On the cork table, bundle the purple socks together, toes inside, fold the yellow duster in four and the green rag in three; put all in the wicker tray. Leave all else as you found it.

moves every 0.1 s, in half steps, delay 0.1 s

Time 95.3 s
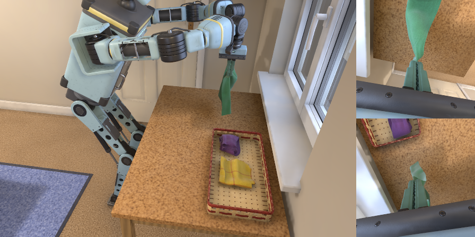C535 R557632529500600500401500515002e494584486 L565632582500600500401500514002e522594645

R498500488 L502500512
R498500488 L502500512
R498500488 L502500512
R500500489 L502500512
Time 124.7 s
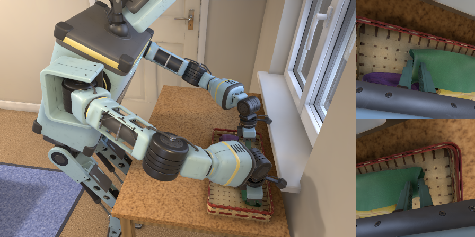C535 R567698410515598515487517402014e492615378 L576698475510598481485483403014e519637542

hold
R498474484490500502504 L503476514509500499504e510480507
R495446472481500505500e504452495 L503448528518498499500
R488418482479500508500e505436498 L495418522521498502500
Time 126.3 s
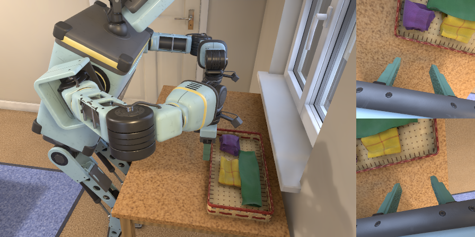C535 R523652422501600499487500401060e475586364 L533652488501600499485499401060e527611564

R502502501501500503500
hold
hold
hold
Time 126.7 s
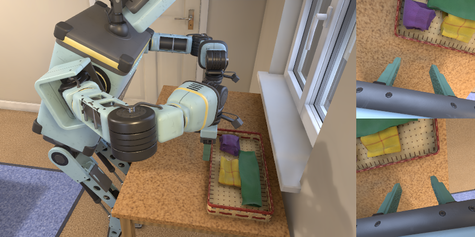C535 R524652422500600500486500401060e476586364 L533653488500600499486499401060e527611564

hold
hold
hold
hold
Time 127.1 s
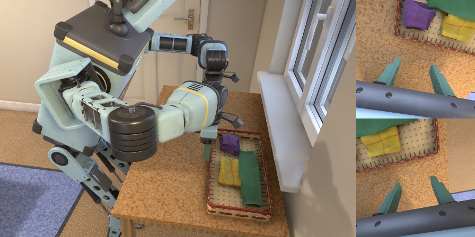C535 R524652422500600500486500401060e476586364 L533653488500600499486499401060e527611564

hold
hold
hold
hold
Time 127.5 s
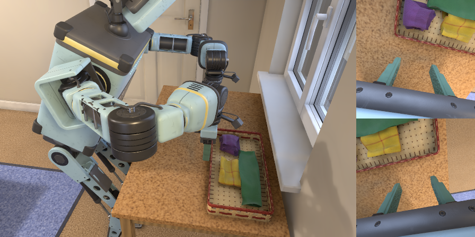C535 R524652422500600500486500401060e476586364 L533653488500600499486499401060e527611564

hold
hold
hold
hold
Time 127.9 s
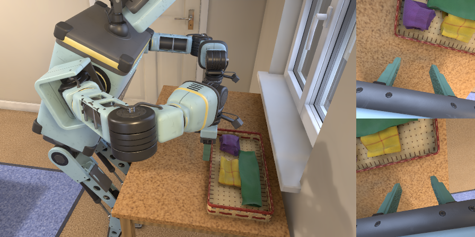C535 R524652422500600500486500401060e476586364 L533653488500600499485499401060e527611564

done
